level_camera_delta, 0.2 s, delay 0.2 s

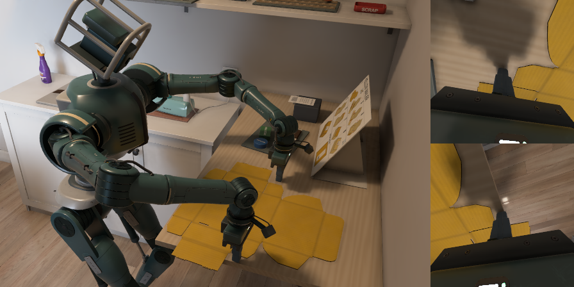R 79 794 759, -1 100 -4, -40 -4 -91, 0. L 247 799 1135, 1 100 3, -40 3 -92, 0. Base. Camera 1726, 1 51 86, 100 -3 0

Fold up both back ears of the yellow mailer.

R501506500 L500508500500500501500 B500500500
